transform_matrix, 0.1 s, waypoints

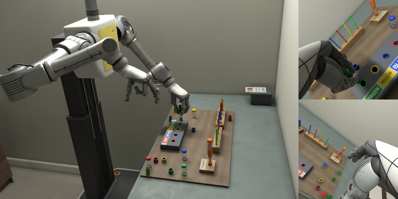R 408 -387 325, 0 0 -100, 100 0 0, 104, tips 9 -10 133, 26 112 135, 7 113 135, -11 43 71. L 493 -81 107, 2 -1 -100, -94 33 -2, 7, tips 16 -37 134, 26 -61 136, 6 -60 135, -11 -46 60. Camera 770 -1354 793, -29 86 -42, 95 28 -10
right matrix: -0.001 1.000 -0.003 0.408 1.000 0.001 0.002 -0.387 0.002 -0.003 -1.000 0.325; gripper: 0.104; thumb: 0.009 -0.010 0.133; index: 0.026 0.112 0.135; middle: 0.007 0.113 0.135; ring: -0.011 0.043 0.071
left matrix: -0.334 -0.942 0.021 0.493 -0.942 0.334 -0.008 -0.081 0.000 -0.023 -1.000 0.107; gripper: 0.007; thumb: 0.016 -0.037 0.134; index: 0.026 -0.061 0.136; middle: 0.006 -0.060 0.135; ring: -0.011 -0.046 0.060

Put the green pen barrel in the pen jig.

right matrix: 0.000 1.000 -0.002 0.408 1.000 0.000 0.001 -0.387 0.001 -0.002 -1.000 0.325; ring: -0.012 0.044 0.072
left matrix: -0.338 -0.941 0.023 0.488 -0.941 0.338 -0.006 -0.083 -0.002 -0.024 -1.000 0.104; gripper: 0.000; thumb: 0.016 -0.046 0.131; index: 0.024 -0.055 0.133; middle: 0.006 -0.058 0.134
